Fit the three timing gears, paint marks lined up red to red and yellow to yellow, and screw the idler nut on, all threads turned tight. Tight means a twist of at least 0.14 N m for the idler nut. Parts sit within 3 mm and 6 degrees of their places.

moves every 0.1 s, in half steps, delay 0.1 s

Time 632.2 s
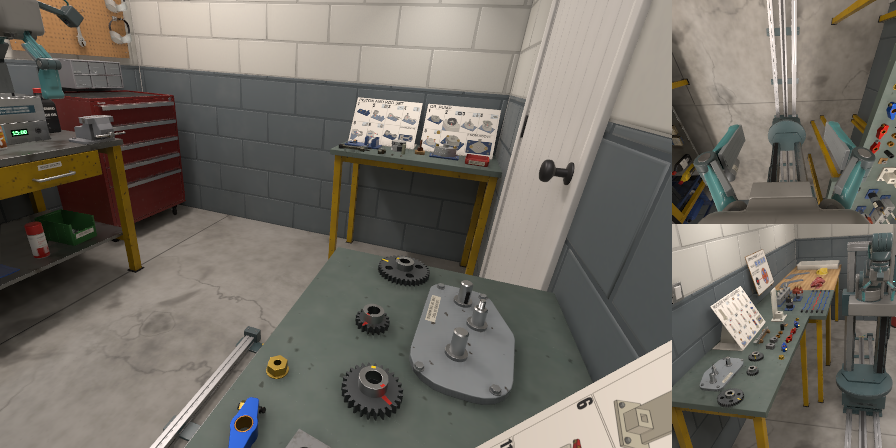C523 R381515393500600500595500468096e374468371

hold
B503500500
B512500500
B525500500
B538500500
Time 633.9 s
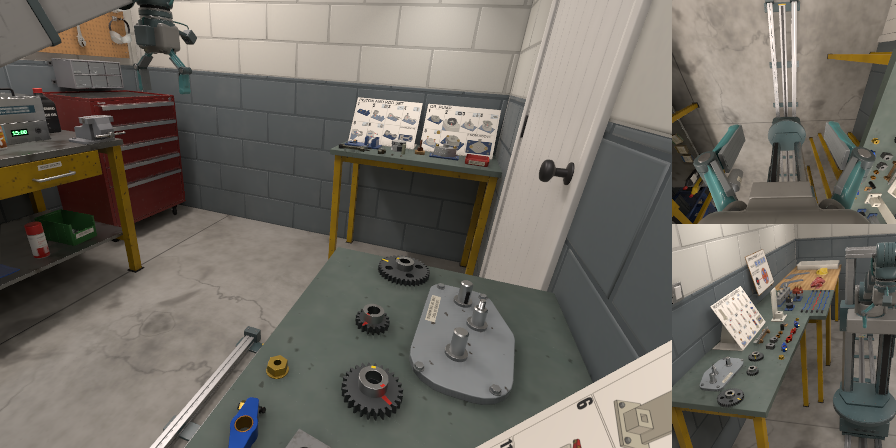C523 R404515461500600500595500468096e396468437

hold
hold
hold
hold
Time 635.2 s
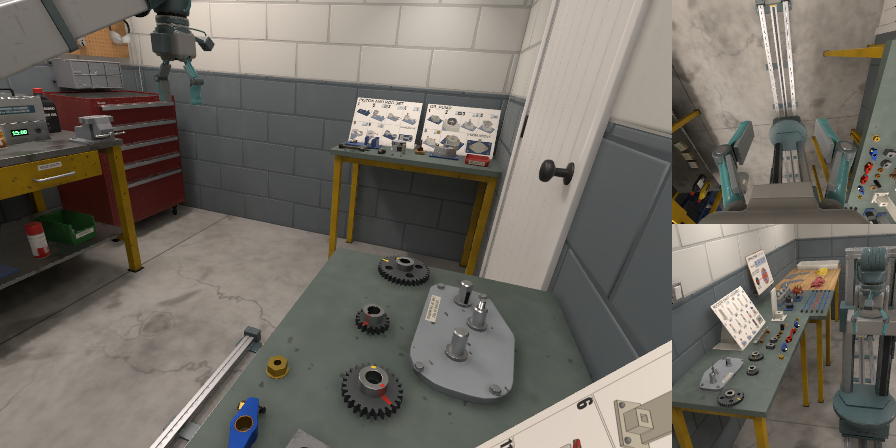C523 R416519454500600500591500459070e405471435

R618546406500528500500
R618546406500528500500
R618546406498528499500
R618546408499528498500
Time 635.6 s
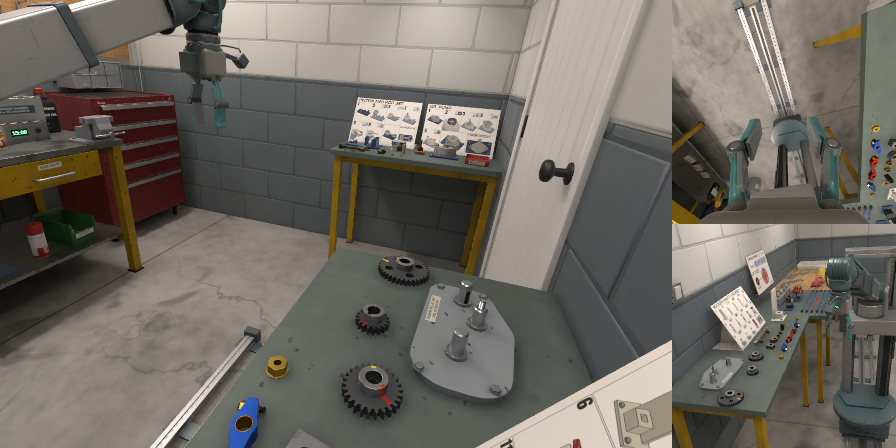C523 R436527439499600500583501445058e422478420

R618546406499528498500
R618546406501528498500
R618546406500530500500
R618546408500530500500
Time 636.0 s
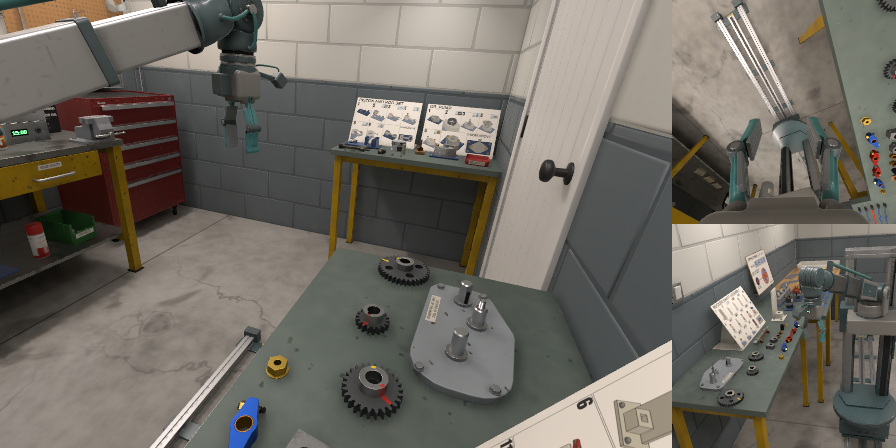C523 R457535423500600500573501431058e440485406

R618546408498528499500
R620546407499528498500
R618548406499528498500
R618550408501528498500
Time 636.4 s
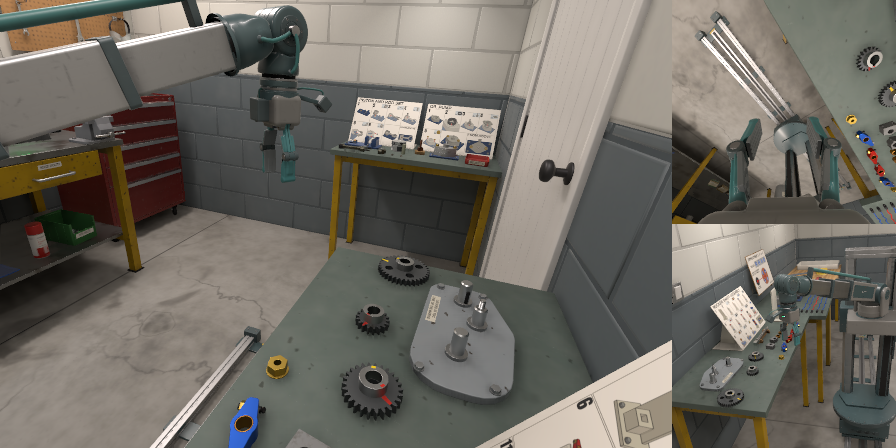C523 R478543407500600500560500420058e458492393

R615556410500528500500
R615560411500528500500
R612568413498528499500
R607576415498528499500
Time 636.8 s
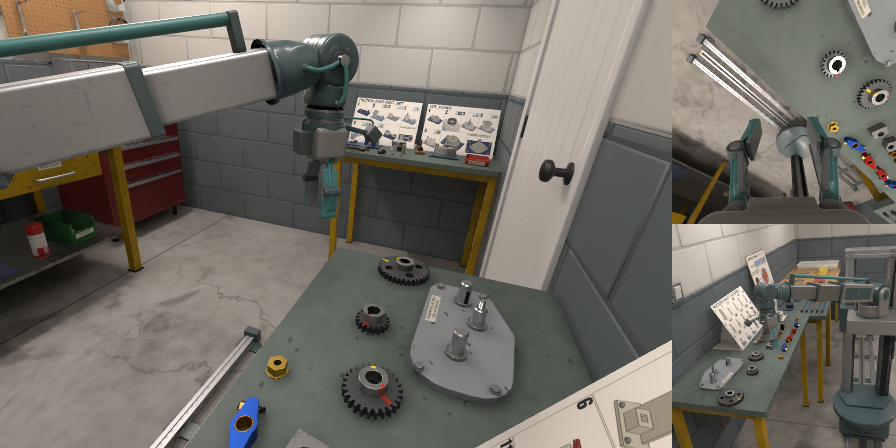C523 R498553391499600501545501411058e476500380

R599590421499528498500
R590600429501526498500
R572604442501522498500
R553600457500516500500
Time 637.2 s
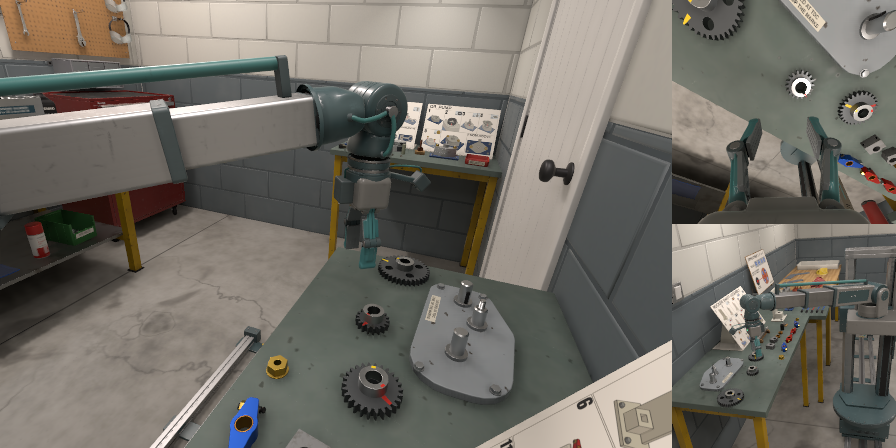C523 R515568378500600500530500405058e491513368

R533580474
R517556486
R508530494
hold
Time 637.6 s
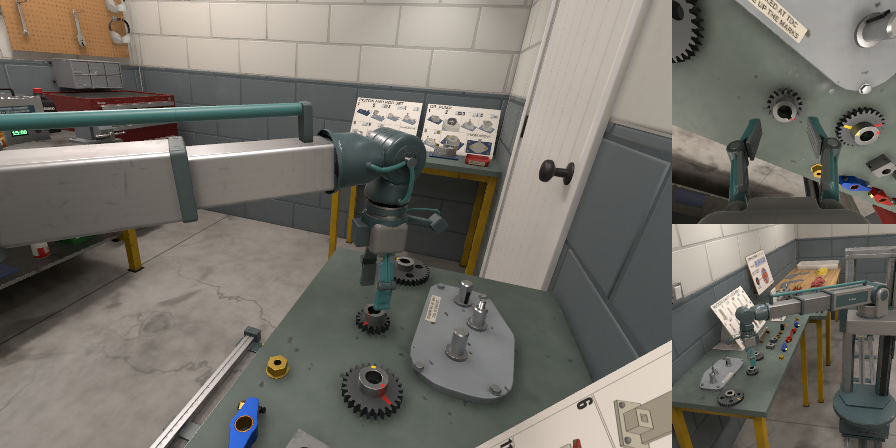C523 R521582374499600500525501403058e498526363

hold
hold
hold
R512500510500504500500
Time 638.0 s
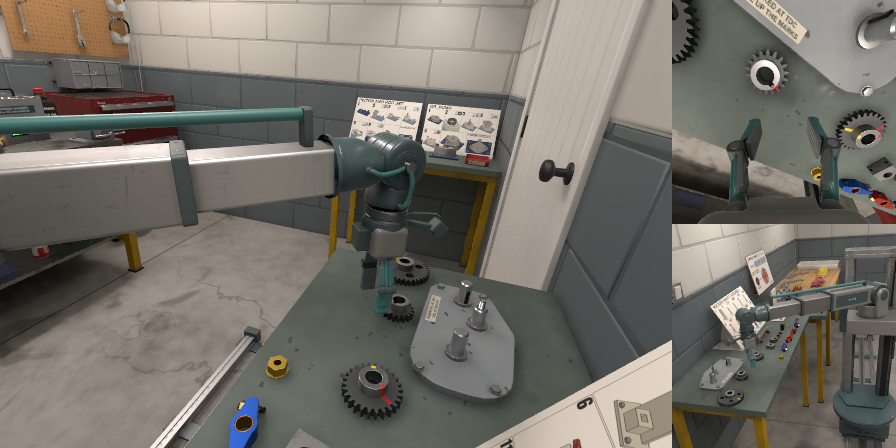C523 R521583374500600500525500403058e499527363

R529500521498508499500
R552504537498512499500
R566510545498512499500
R559518539500510500500
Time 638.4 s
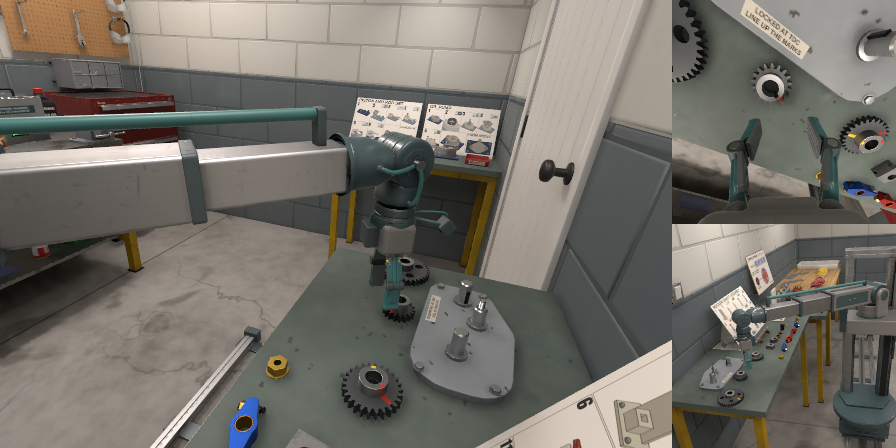C523 R526583378500600499521499402058e502527366

R542520525
R521516513
hold
hold
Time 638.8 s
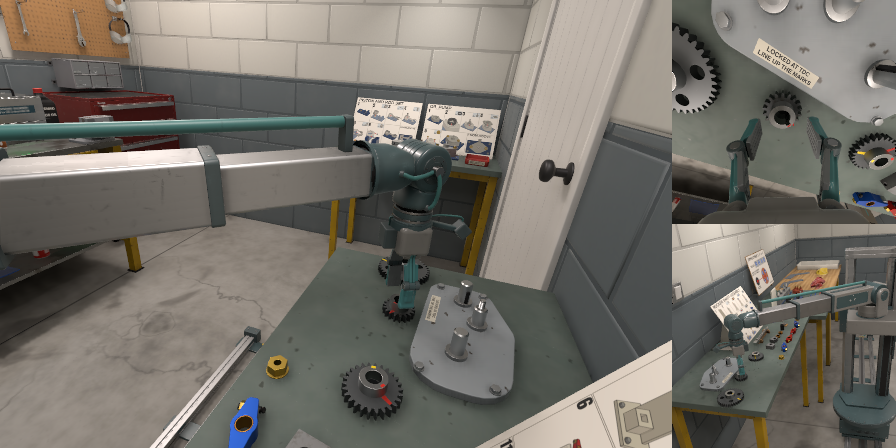C523 R533586382500600499517499402058e511530372

hold
R502512501
R506522502
R508528502502500499500
R506524502
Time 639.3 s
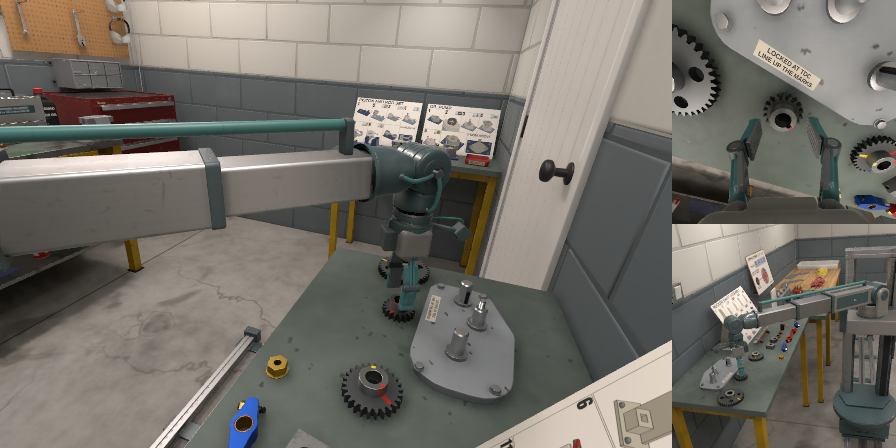C523 R534587382500600500517500402058e511531372

R502514501
R500506500500500500500
hold
R500500500500500500466
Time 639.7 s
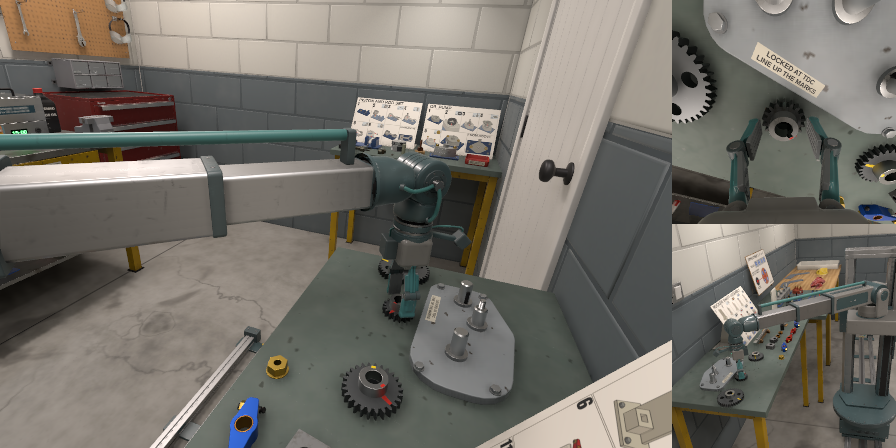C523 R535591383500600501517501402058e512534372

hold
hold
hold
hold
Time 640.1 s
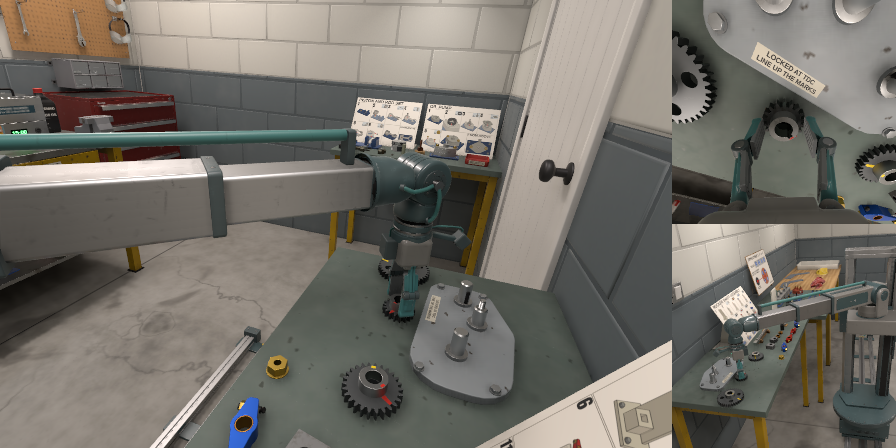C523 R535591383500600501517501402045e512534372

hold
hold
hold
R500482500
R500460500500498500500
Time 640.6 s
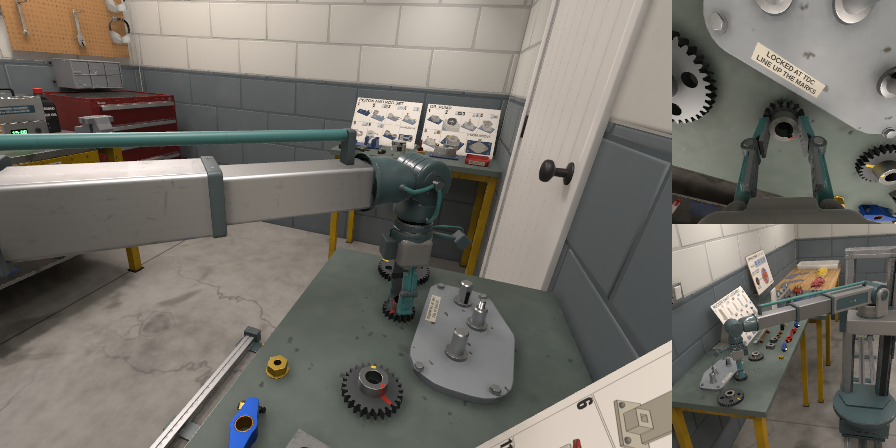C523 R535591383500600501517501402035e512534372

R504420501500490500500
R515392505500478500500
R549390511500460500500
R585410517498444501500
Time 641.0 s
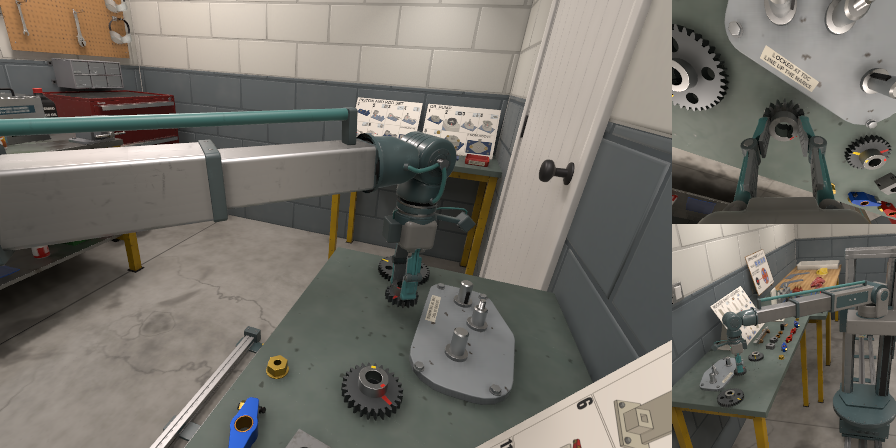C523 R535580383501600501522501403035e512525372

R614448522498432501500
R628480524498426501500
R616508523500426500500
R597526519500430500500
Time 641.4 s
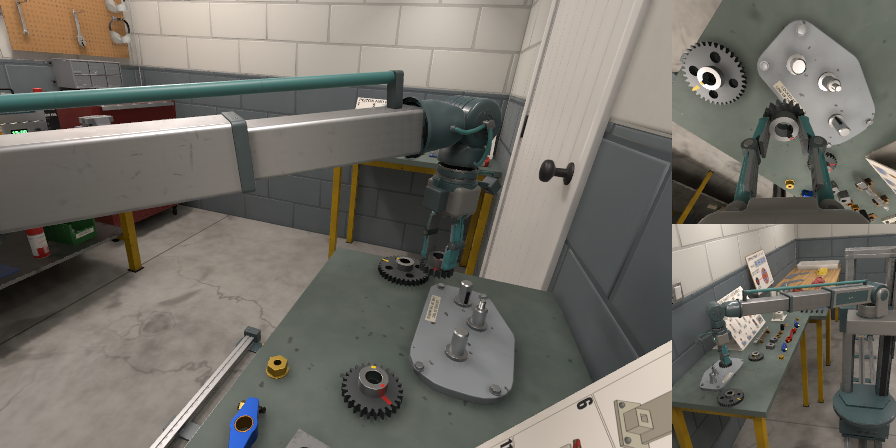C523 R552569386500600500556500417035e530514376

R563532513500446500500
R538530507501462498500
R516518501501480498500
R504508499
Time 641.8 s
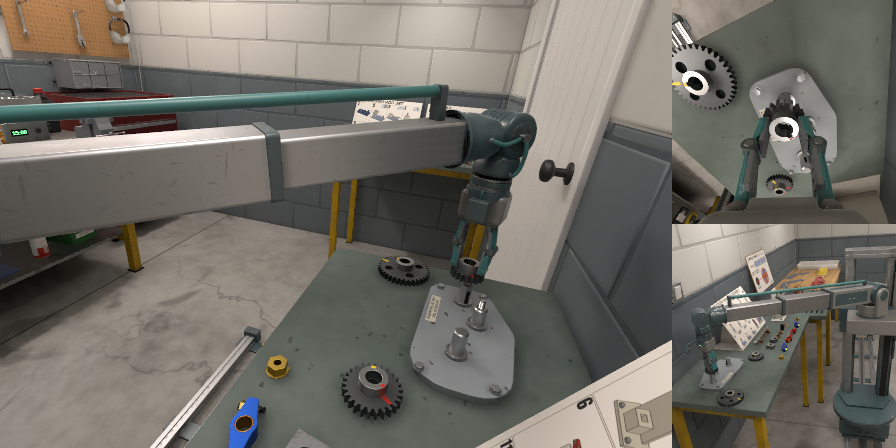C523 R566573389499600499581500441035e543519380

hold
hold
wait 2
R500502500
R499508498
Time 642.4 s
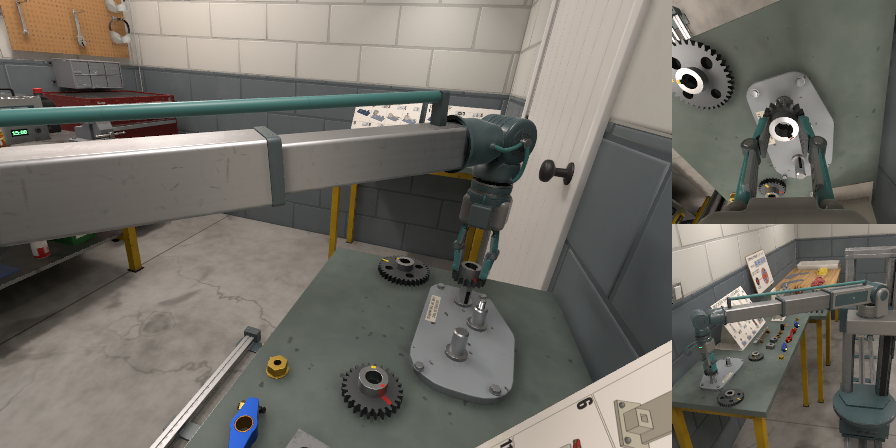C523 R566575389500600500583500445035e543520379

R499512498
R501512498
R500510500
R500510500
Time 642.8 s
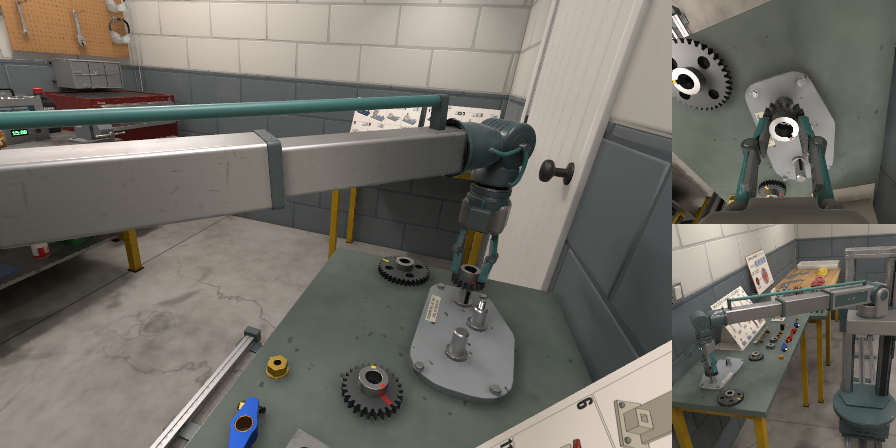C523 R566577389500600500583500445035e543521379

R500512500
R500512500
R500512500
R500512500
